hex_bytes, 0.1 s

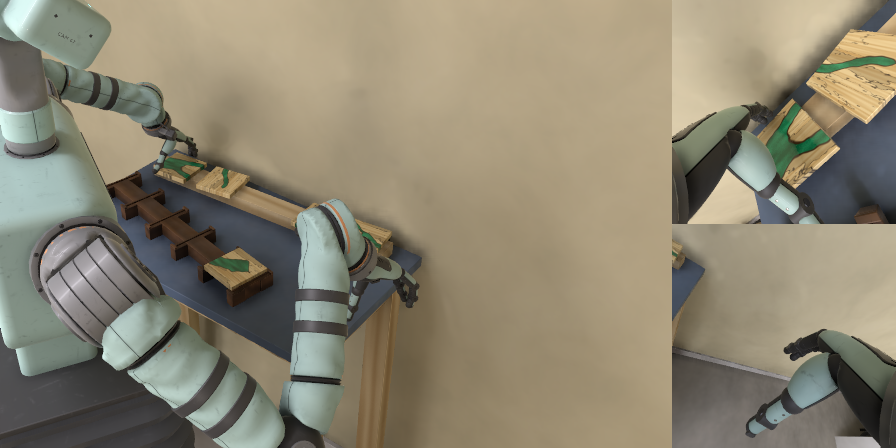R 97 827 933, 0 100 0, 90 0 44, 81, tips 13 -10 103, 18 89 104, 3 90 105. L -334 1033 1633, -9 98 -16, -49 -18 -86, 81, tips 13 31 89, 18 -110 90, 3 -111 91. Base. Camera 1081, 2 59 81, 100 -4 0

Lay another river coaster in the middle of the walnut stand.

800800800800800800000800800800800800800800800800808801821800800800000800800800800800800800800800800800800
